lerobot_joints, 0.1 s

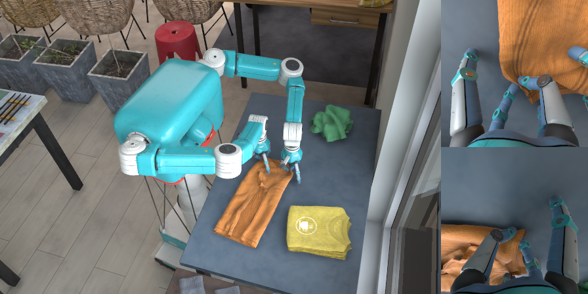R joints 94 -3 -91 80 89 -69 55, 305 142 14, 0 5 -100, 69 72 3, 0, tips 0 -4 124, 75 0 122, 0 9 123, -83 0 118. L joints 71 42 -77 99 -102 80 -63, 443 140 13, -1 -2 -100, -71 -71 2, 1, tips 0 17 121, 75 0 122, 0 3 121, -75 0 122. Torso joints 413. Base. Camera 841 -870 1369, -40 54 -74, 87 48 -12
{"right_j1.pos": 93.9, "right_j2.pos": -2.9, "right_j3.pos": -91.3, "right_j4.pos": 79.8, "right_j5.pos": 88.6, "right_j6.pos": -68.8, "right_j7.pos": 55.0, "right_grip.pos": 0, "right_thumb_x.pos": 0.0, "right_thumb_y.pos": -4.3, "right_thumb_z.pos": 123.9, "right_index_x.pos": 75.1, "right_index_y.pos": 0.0, "right_index_z.pos": 122.1, "right_middle_x.pos": 0.0, "right_middle_y.pos": 9.1, "right_middle_z.pos": 123.2, "right_ring_x.pos": -82.6, "right_ring_y.pos": 0.0, "right_ring_z.pos": 118.0, "left_j1.pos": 71.3, "left_j2.pos": 41.6, "left_j3.pos": -76.7, "left_j4.pos": 98.7, "left_j5.pos": -101.9, "left_j6.pos": 79.9, "left_j7.pos": -63.4, "left_grip.pos": 0, "left_thumb_x.pos": 0.0, "left_thumb_y.pos": 16.8, "left_thumb_z.pos": 121.2, "left_index_x.pos": 75.4, "left_index_y.pos": 0.0, "left_index_z.pos": 122.1, "left_middle_x.pos": 0.0, "left_middle_y.pos": 2.9, "left_middle_z.pos": 121.1, "left_ring_x.pos": -74.9, "left_ring_y.pos": 0.0, "left_ring_z.pos": 122.2, "t1.pos": 413.3, "forward.pos": 0.0, "left.pos": 0.0, "turn_left.pos": 0.0}

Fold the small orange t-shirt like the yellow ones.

{"right_j1.pos": 93.9, "right_j2.pos": -2.9, "right_j3.pos": -91.2, "right_j4.pos": 79.7, "right_j5.pos": 88.7, "right_j6.pos": -68.8, "right_j7.pos": 54.8, "right_grip.pos": 0, "right_thumb_x.pos": 0.0, "right_thumb_y.pos": 27.6, "right_thumb_z.pos": 94.5, "right_index_x.pos": 74.8, "right_index_y.pos": 0.0, "right_index_z.pos": 122.4, "right_middle_x.pos": 0.0, "right_middle_y.pos": -31.9, "right_middle_z.pos": 80.7, "right_ring_x.pos": -76.9, "right_ring_y.pos": 0.0, "right_ring_z.pos": 120.9, "left_j1.pos": 71.1, "left_j2.pos": 41.5, "left_j3.pos": -76.9, "left_j4.pos": 98.5, "left_j5.pos": -102.3, "left_j6.pos": 79.8, "left_j7.pos": -63.4, "left_grip.pos": 0, "left_thumb_x.pos": 0.0, "left_thumb_y.pos": -10.3, "left_thumb_z.pos": 102.6, "left_index_x.pos": 75.3, "left_index_y.pos": 0.0, "left_index_z.pos": 122.2, "left_middle_x.pos": 0.0, "left_middle_y.pos": 36.8, "left_middle_z.pos": 81.5, "left_ring_x.pos": -74.8, "left_ring_y.pos": 0.0, "left_ring_z.pos": 122.3, "t1.pos": 412.9, "forward.pos": -0.3, "left.pos": 0.0, "turn_left.pos": 0.0}
